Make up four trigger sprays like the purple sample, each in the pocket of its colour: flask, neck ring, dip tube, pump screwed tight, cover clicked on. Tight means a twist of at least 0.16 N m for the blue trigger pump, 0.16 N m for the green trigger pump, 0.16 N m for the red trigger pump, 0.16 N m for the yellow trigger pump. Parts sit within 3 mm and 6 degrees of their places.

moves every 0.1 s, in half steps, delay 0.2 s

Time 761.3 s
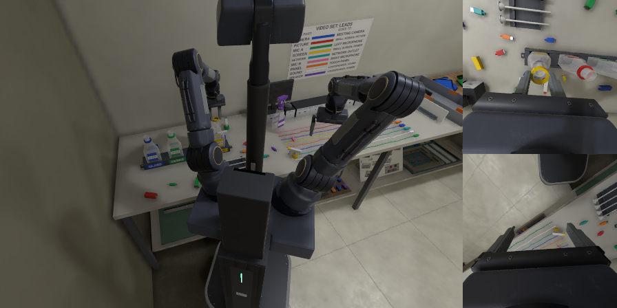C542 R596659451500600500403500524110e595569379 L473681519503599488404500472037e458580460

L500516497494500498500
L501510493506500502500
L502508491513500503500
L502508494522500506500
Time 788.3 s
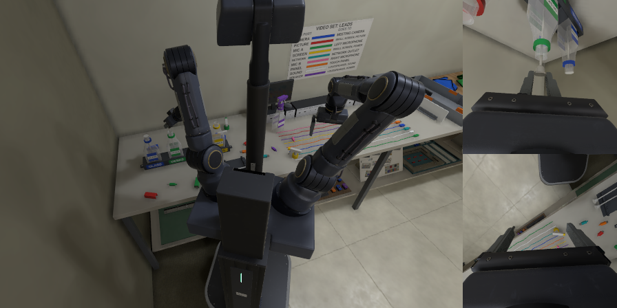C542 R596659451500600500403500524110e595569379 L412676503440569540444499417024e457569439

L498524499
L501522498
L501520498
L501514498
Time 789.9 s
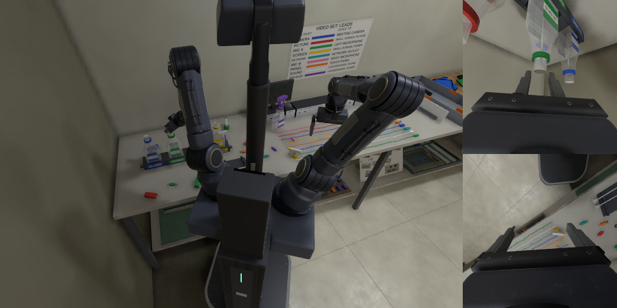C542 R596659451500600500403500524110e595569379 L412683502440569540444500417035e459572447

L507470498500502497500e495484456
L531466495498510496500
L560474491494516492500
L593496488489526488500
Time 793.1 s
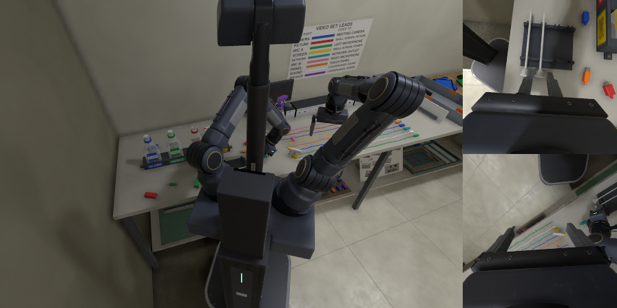C542 R596659451500600500403500524110e595569379 L525722480445582484472500596028e514611475

hold
L500512500
L499522502
L499536502
L498544499
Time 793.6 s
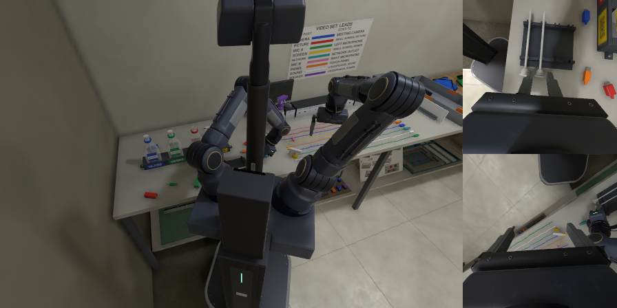C542 R596659451500600500403500524110e595569379 L525723480445582484472500596028e514612475

L498540499
L498528499
L498520499
L497512500
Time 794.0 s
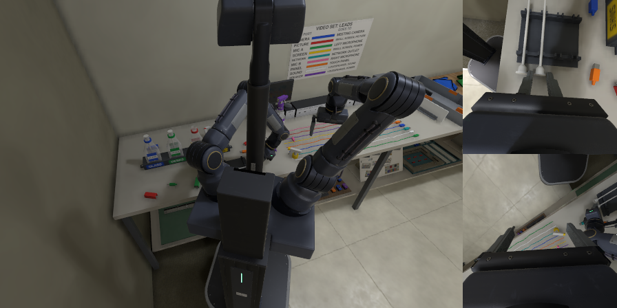C542 R596659451500600500403500524110e595569379 L525731480445582484472500596028e516618476

L497506500
hold
hold
L501502498500502500494
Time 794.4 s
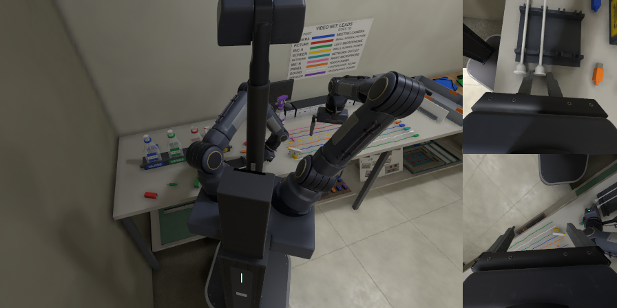C542 R596659451500600500403500524110e595569379 L525733480445582484472500596028e517620477

hold
L498502499500500500500
hold
hold
hold
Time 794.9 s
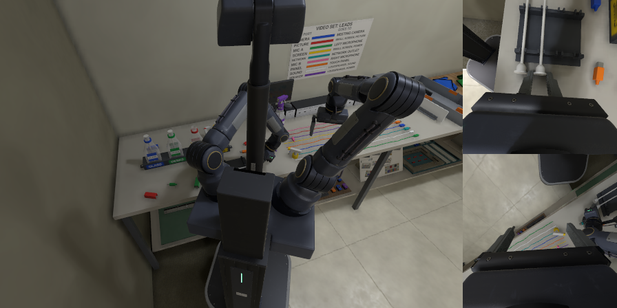C542 R596659451500600500403500524110e595569379 L525733480445582484472500596025e517620477

L498482499
L497460500500498500500
L482432503502490494500
L462410510505480485500
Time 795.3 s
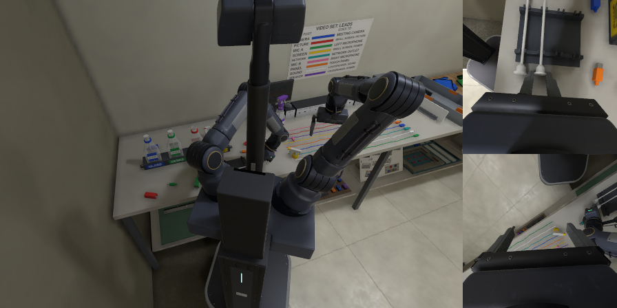C542 R596659451500600500403500524110e595569379 L525732480445582484472500596024e516619476

L443402517507470480500
L432408521511462478500
L428410522517452475500
L434416522521446470500
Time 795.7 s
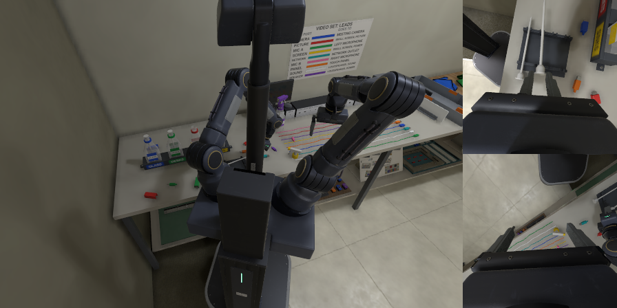C542 R596659451500600500403500524110e595569379 L518714483455587480460500592024e501601475

L441422523527442468500
L444426525533436471500
L447430525538434475500
L447430528541432477500
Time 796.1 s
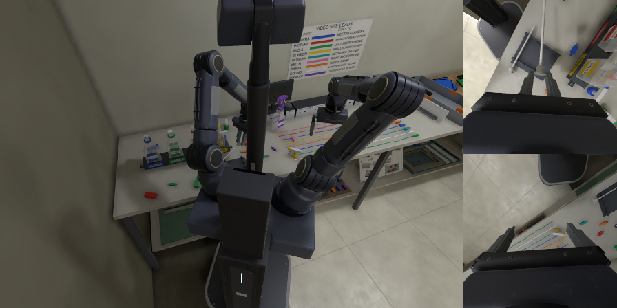C542 R596659451500600500403500524110e595569379 L504696488483597483428500569024e473582464

L445432530544432485500
L444434528545432491500
L443432530548432496500
L437430527548432502500
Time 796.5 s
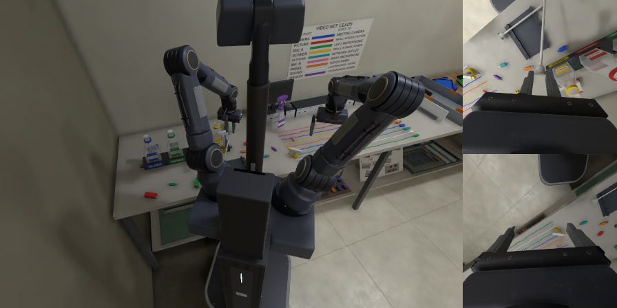C542 R596659451500600500403500524110e595569379 L492681494502599510403499525024e456571442

L434428528546432508500
L430426526545434512500
L423418528544436519500
L417410526540438524500
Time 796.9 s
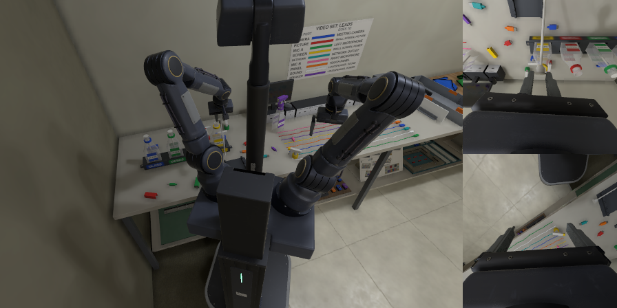C542 R596659451500600500403500524110e595569379 L479665500488590542403499475024e446569425

L414404526532442525500
L414404523526450522500
L412412522520460523500
L421430519513470519500
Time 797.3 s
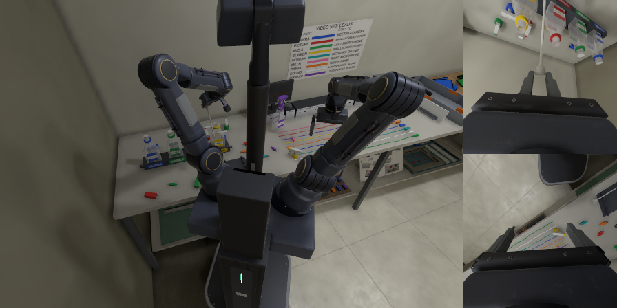C542 R596659451500600500403500524110e595569379 L462646506455572553424500435024e444569422

L434462515509478513500
L454498510505486510500
L476518506503492505500
L493524502
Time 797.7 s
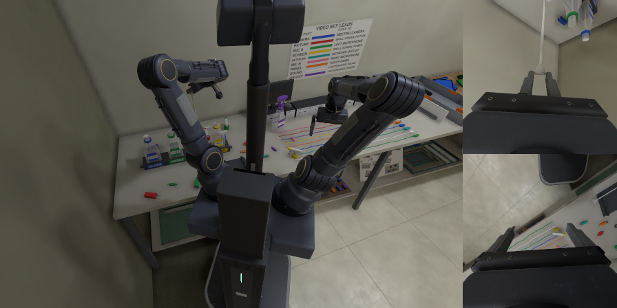C542 R596659451500600500403500524110e595569379 L445632510435560547441500419024e443569422

L498518499
hold
L501504498
L501502498
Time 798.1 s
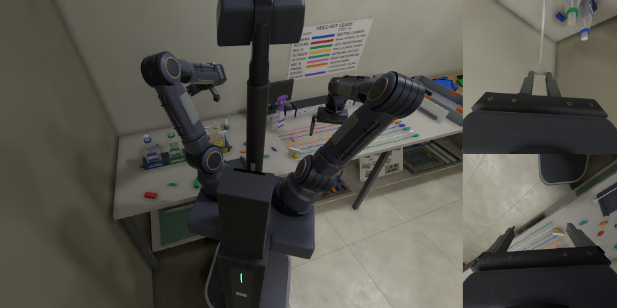C542 R596659451500600500403500524110e595569379 L442635511432557546444500417024e445569424

hold
hold
L498508499
L497516500500500503500
L497526500
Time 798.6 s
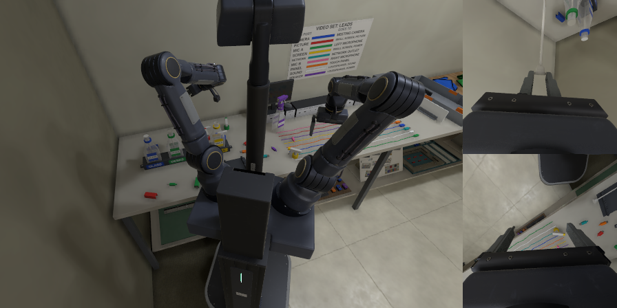C542 R596659451500600500403500524110e595569379 L442636511432558546444500417024e445569424

L499538502500500500500
L498560499
L500580497
L503596497
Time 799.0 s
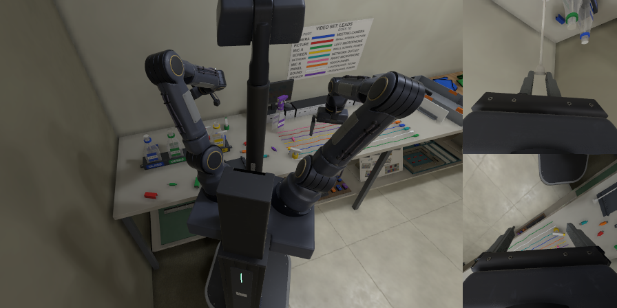C542 R596659451500600500403500524110e595569379 L442642512432557546444499417024e447568427

L503606497
L501602498
L501584498
L501566498
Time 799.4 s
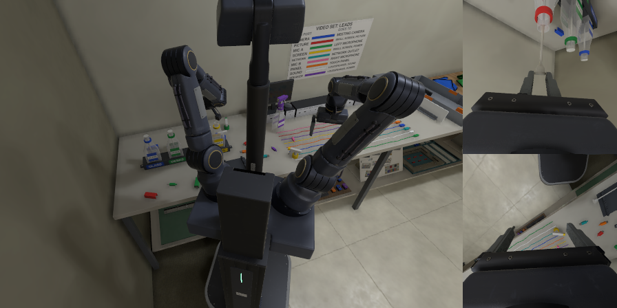C542 R596659451500600500403500524110e595569379 L442663511431557545444499417024e456569439

L501544498
L500522497
L500508497
hold
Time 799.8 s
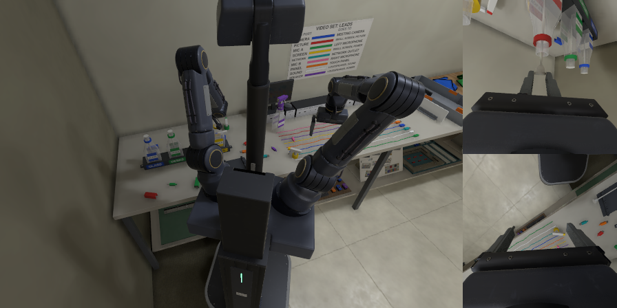C542 R596659451500600500403500524110e595569379 L442675511432557545444499417024e464573451

hold
hold
L498512499
L500524497
L500528497
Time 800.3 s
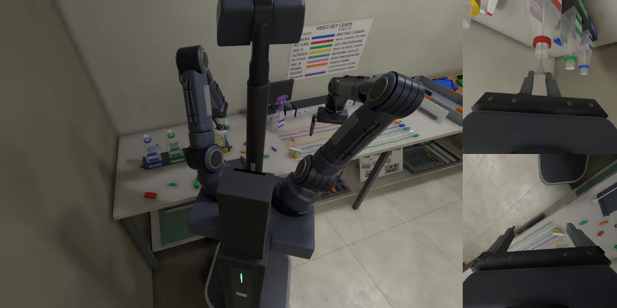C542 R596659451500600500403500524110e595569379 L442675511432557546444499417024e465574451

L500526497
L500522500
L500520500
L500512500
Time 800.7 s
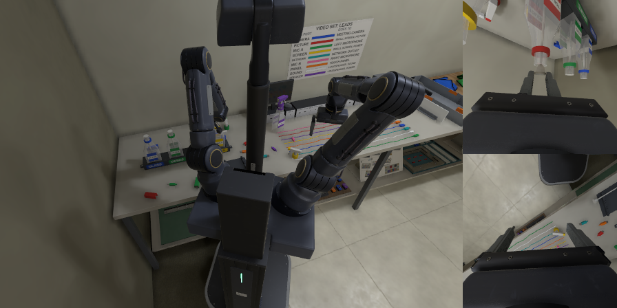C542 R596659451500600500403500524110e595569379 L442681511432557545444499417024e467576456

L498508499500500500511
hold
hold
hold
